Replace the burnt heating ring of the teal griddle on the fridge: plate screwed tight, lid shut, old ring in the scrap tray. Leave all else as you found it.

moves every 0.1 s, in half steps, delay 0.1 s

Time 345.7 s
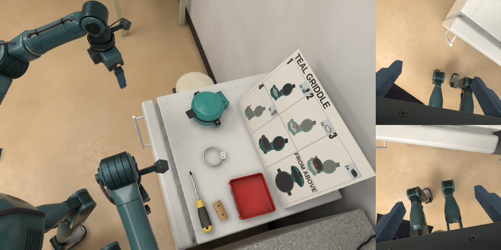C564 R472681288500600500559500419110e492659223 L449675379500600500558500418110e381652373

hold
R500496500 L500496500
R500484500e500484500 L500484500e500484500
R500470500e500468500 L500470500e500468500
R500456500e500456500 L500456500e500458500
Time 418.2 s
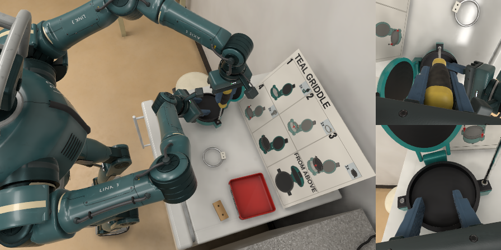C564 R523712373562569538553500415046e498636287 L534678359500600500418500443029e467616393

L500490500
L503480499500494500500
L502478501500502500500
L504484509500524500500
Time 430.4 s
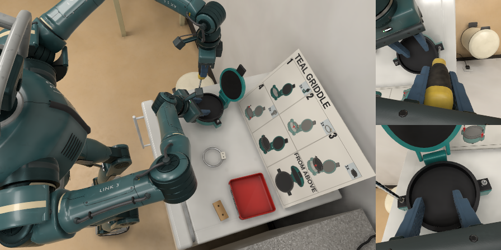C564 R523712373562569538553500415046e498636287 L520678387501600499472501596029e454620424

L498508511501376503500
L495508509501378503500
L493508507501378503500e491478495
L494508506499378502500e493476493
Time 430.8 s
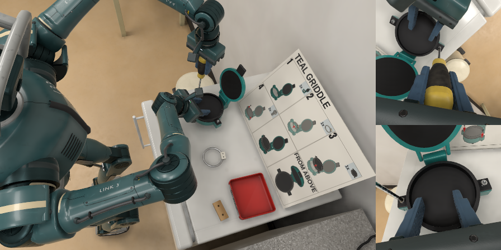C564 R523712373562569538553500415046e498636287 L519678388501600500414501550029e452616423

L493506503499386502500e494478491
L497500501501426503500
L500494500499476502500
L504492500499540502500
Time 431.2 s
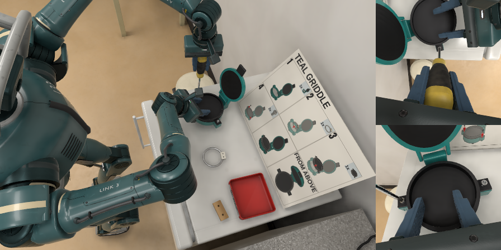C564 R523712373562569538553500415046e498636287 L518678389500600500401500489029e451613422

L509496501500590500500
R499520497 L512502500500616500500
L511502497500620500500
L508500495500620500500
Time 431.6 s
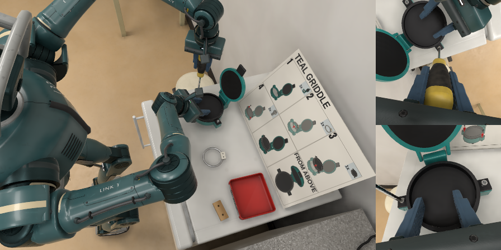C564 R523712373561569538553500415046e498636287 L519677388499600500419500559029e453617423

L506500494501620498500e506512501
L506502494501620498500e506512501
L504502493500620500500e506514501
L503502492500620500500e505514503
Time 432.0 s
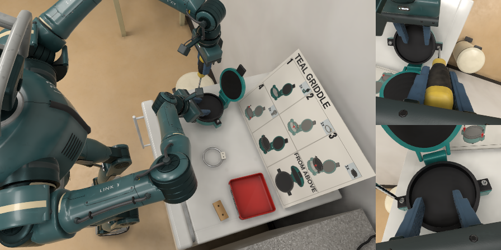C564 R523712373561569538553500415046e498636287 L520677387500600500482500598029e455620423

L501502491500622500500e505514503
L498502492500622500500e502514504
L496502495500620500500
L495502497500620500500
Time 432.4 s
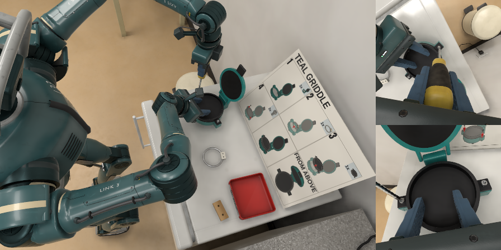C564 R523712373561569538553500415046e498636287 L519677385500600500572500569029e455623424

L495500497500620500500
L494502499500620500500
L493502500500620500500e497508508
L493502503500620500500
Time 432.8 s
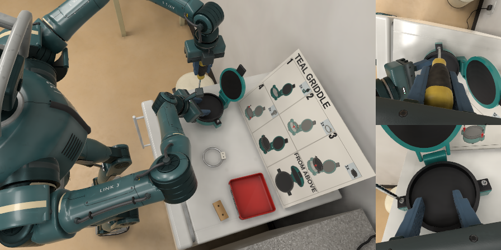C564 R523712373561569538553500415046e498636287 L518677385500600500600500490029e455626426

L495500504500620500500
L494502506500620500500
L496502507500622500500
L497502508500622500500e496506507
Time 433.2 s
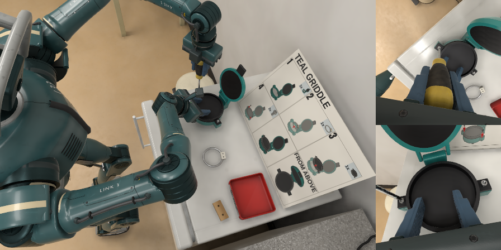C564 R523712373561569538553500415046e498636287 L516677385500600500565500424029e454629428

L499502509500612500500
L501508506500572500500
L501516503
L502514501
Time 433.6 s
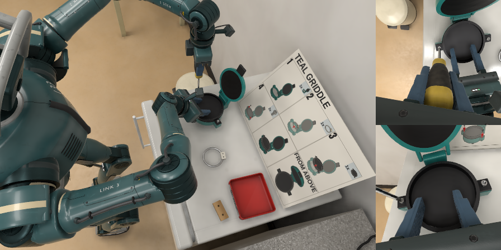C564 R523712373561569538553500415046e498636287 L516678387500600499506499400029e454630429

L502508501500500500500
hold
R498522499
L503508499502492501500
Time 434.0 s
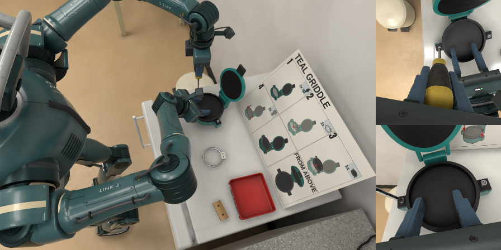C564 R523712373562569538553500415046e498636287 L516678387500600499506499400029e454631429

L504508498502452501500
L506510494499406502500
L506510494499382502500
L509510494500378500500e503488492
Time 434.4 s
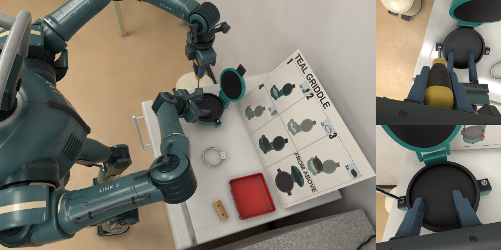C564 R523712373562569538553500415046e498636287 L516678385500600500556500417029e455630428

L509510496500378500500e503486492
L511510497499376502500e503488492
L512510500499376502500e503490492
L512510500500378500500
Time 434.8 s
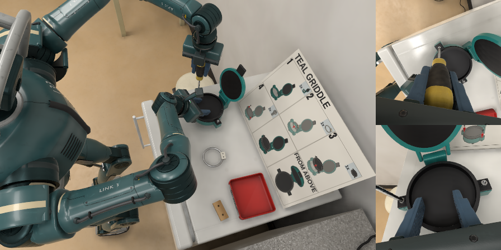C564 R523712373562569538553500415046e498636287 L518678384500600500599500490029e455627426

L511510505500378500500
L513510506499376502500
L511510509499376502500
L509510508502378501500e500484493
